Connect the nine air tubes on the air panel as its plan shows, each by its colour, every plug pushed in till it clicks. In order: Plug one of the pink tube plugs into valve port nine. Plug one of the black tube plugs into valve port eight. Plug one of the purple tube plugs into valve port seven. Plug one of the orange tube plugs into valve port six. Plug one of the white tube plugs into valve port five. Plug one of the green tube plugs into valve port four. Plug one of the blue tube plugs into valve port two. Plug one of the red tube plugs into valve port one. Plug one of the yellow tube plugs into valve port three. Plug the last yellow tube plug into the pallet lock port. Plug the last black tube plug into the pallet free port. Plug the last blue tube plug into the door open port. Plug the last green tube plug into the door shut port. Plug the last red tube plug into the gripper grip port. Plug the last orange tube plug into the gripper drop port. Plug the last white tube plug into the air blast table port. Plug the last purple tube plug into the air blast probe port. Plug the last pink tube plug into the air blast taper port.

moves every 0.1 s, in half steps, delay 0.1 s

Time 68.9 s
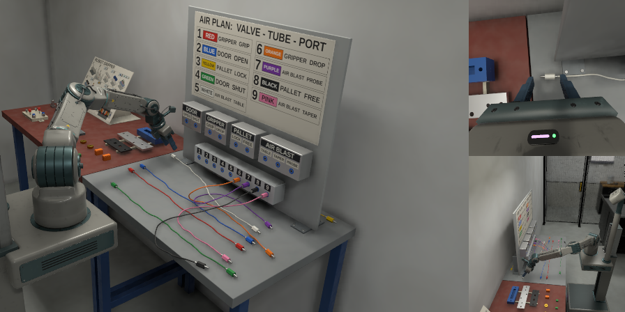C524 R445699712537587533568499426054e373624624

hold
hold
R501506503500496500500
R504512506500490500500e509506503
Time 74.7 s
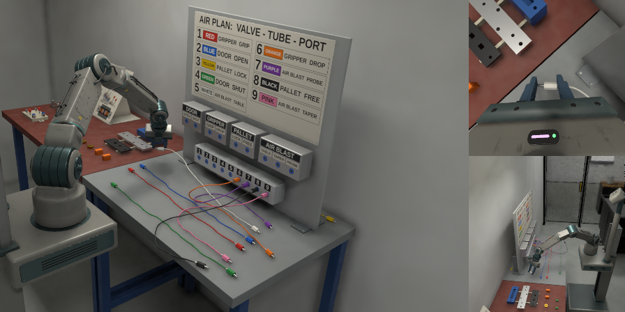C524 R435695700496587550600500508040e392594613

hold
hold
R499506497500506500500
R498512495500514500500
R498516495500524500500
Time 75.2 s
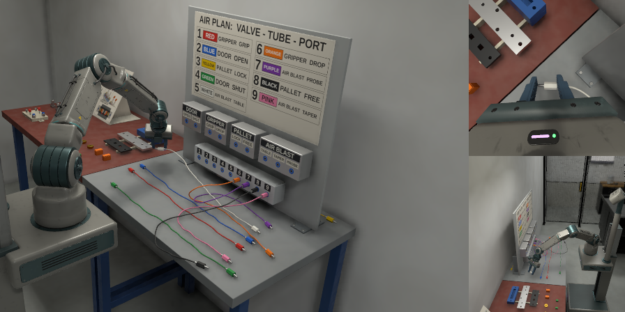C524 R434696700497587550600500506040e392594613

R499514497500532500500
R499516496500536500500
R499518496500540500500
R500518494500542500500
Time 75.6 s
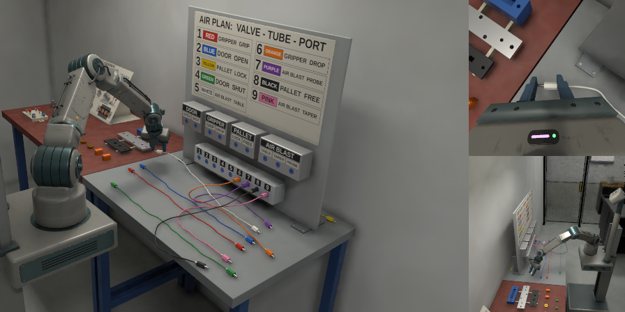C524 R434699699508587549599500484039e387595614

R498518493500542500500e439530511
R500518494501540498500
R500518494501540498500
R501516496500540500500
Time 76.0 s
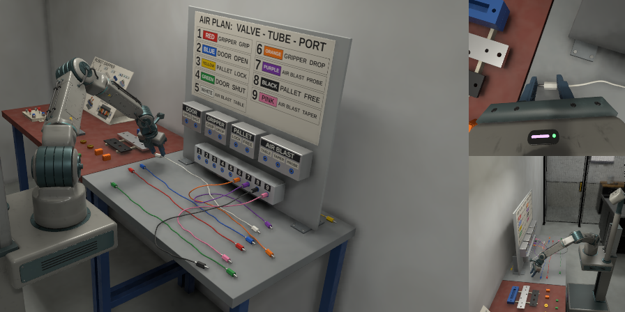C524 R434703698522587545590500456039e376600616

R501516496500538500500
R501516496500534500500
R501516496501528498500
R501520496500518500500
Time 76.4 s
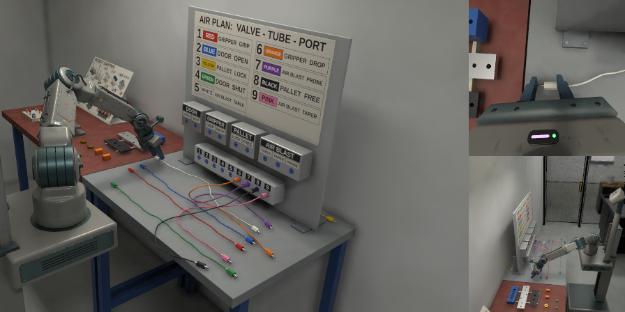C524 R434706697532587538576500435039e365609618

R501522498
R502516501
R500506500
hold
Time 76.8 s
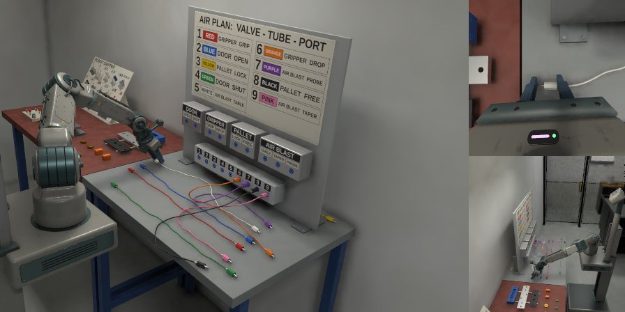C524 R434710697534587536573500431039e362614619

hold
hold
R500498500500500500519
hold
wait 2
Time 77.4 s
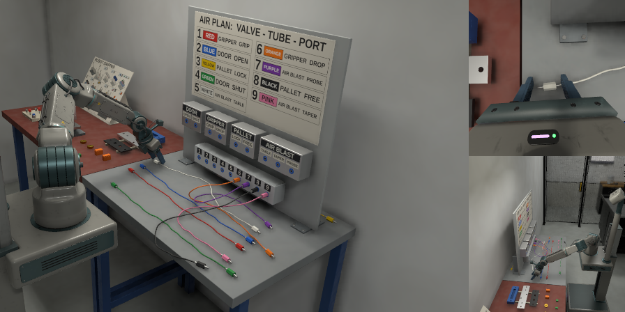C524 R434710697534587536573500431058e362614619

hold
hold
R500484500
R500466500500498500500
R500460500500488500500e503470491
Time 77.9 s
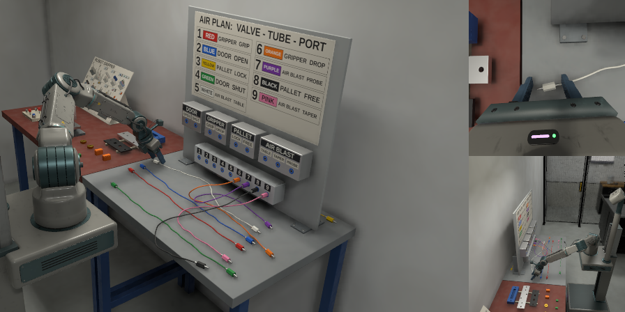C524 R434709697534587536573500431058e362614619

R498468499500478500468e520458490
R497480501500468500500e541448491
R497486501500462500500e556446490
R497490501500460500500
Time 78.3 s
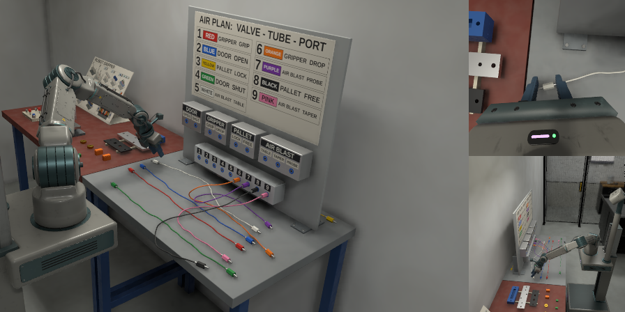C524 R434702697529587541581500442026e366606617

R496492501500460500500
R496490501500458500500
R496490499500458500500
R499490497499460502500
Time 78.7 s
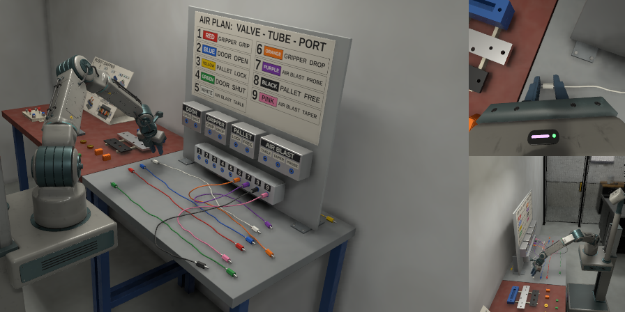C524 R433700698517586547594500467026e378597614

R496490499499460502500e544486494
R497492497500460500500
R498494495500458500500
R500494494500460500500
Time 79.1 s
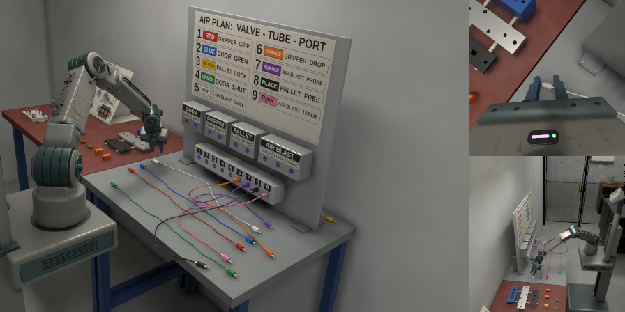C524 R433698697503586550600500494026e388593612

R502494494500460500500
R500496494500460500500
R501500492499460502500
R501502490499460502500
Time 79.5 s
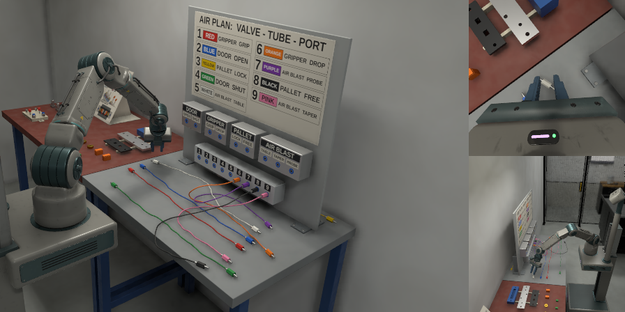C524 R432697696489586549597499522026e396592611

R501502490500460500500
R501504492500460500500e525518507
R501506492500462500500
R502508494500468500500
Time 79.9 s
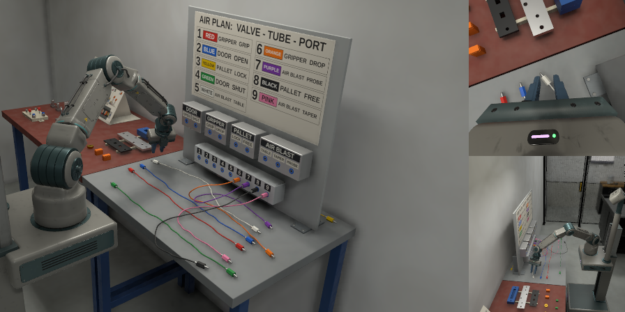C524 R433698694476586544587500548026e403594612

R502508494500476500500
R501512496500484500500
R501514498500492500500
R501512498500496500500
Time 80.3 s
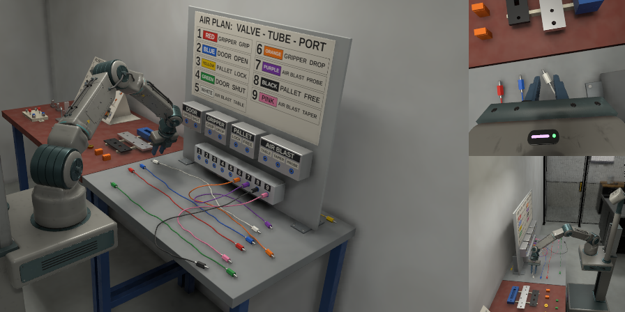C524 R433699693468587539577500564026e407598613

hold
hold
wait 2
R497510503499500502507
R494520504499498502500
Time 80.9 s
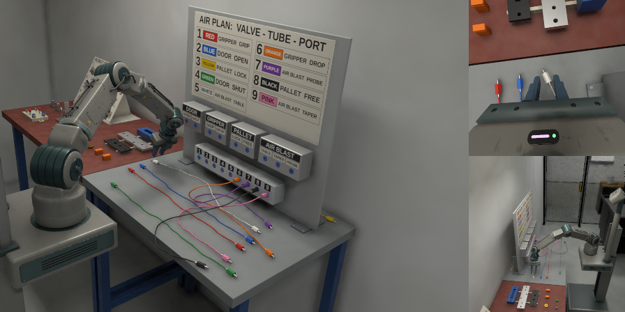C524 R433701693468587538576500565026e407599614

R494534506498496499500
R494536504
R495534502500498500500
R499524502
